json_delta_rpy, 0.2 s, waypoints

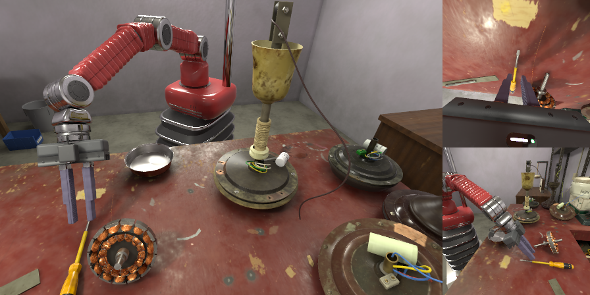R 891 309 56, 43 41 -81, -69 73 0, 26. Camera 1030 728 479, -73 -39 -57, -50 87 4

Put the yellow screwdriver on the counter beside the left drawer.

{"arm": {"position": {"x": -2.0, "y": -6.5, "z": -25.0}}}
